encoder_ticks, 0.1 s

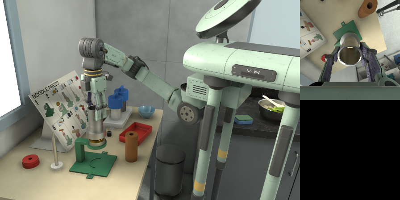R joints 5 109 -62 103 -63 111 -156, 492 324 245, 0 0 -100, -99 11 0, 55. Torso joints 619. Base. Camera -143 907 644, 51 -77 -37, -82 -56 4
2109,3284,1341,3225,1327,3311,275,55,619,0,0,2048

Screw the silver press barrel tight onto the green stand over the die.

2113,3280,1339,3231,1324,3308,275,45,619,0,0,2048
